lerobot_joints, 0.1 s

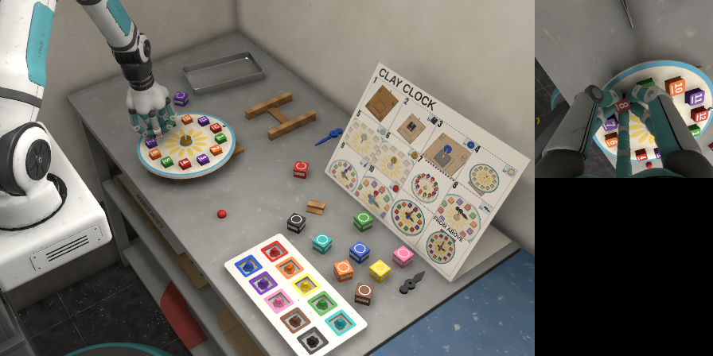R joints -42 40 112 -7 23 120, 447 331 842, 11 3 -99, 32 -95 1, 21, tips 0 -18 146, 18 -6 146, 11 15 146, -11 15 146, -19 -6 146. Torso joints 718. Base. Camera -1 -877 1838, 39 61 -69, 82 -57 -3
{"j1.pos": -41.8, "j2.pos": 40.0, "j3.pos": 111.8, "j4.pos": -7.1, "j5.pos": 22.7, "j6.pos": 119.7, "grip.pos": 13, "thumb_x.pos": 0.0, "thumb_y.pos": -18.0, "thumb_z.pos": 146.2, "index_x.pos": 17.7, "index_y.pos": -5.8, "index_z.pos": 145.6, "middle_x.pos": 10.8, "middle_y.pos": 14.8, "middle_z.pos": 145.9, "ring_x.pos": -11.1, "ring_y.pos": 14.9, "ring_z.pos": 145.8, "little_x.pos": -18.9, "little_y.pos": -6.2, "little_z.pos": 146.1, "t1.pos": 717.9, "forward.pos": 0.0, "left.pos": 0.0, "turn_left.pos": 0.0}

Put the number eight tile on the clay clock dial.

{"j1.pos": -41.8, "j2.pos": 40.0, "j3.pos": 111.8, "j4.pos": -7.1, "j5.pos": 22.6, "j6.pos": 119.8, "grip.pos": 4, "thumb_x.pos": 0.0, "thumb_y.pos": -9.5, "thumb_z.pos": 141.7, "index_x.pos": 8.7, "index_y.pos": -7.3, "index_z.pos": 141.1, "middle_x.pos": 2.2, "middle_y.pos": 10.4, "middle_z.pos": 141.4, "ring_x.pos": -5.2, "ring_y.pos": 5.4, "ring_z.pos": 139.8, "little_x.pos": -7.4, "little_y.pos": -2.3, "little_z.pos": 140.1, "t1.pos": 717.9, "forward.pos": -0.1, "left.pos": -0.2, "turn_left.pos": 0.0}
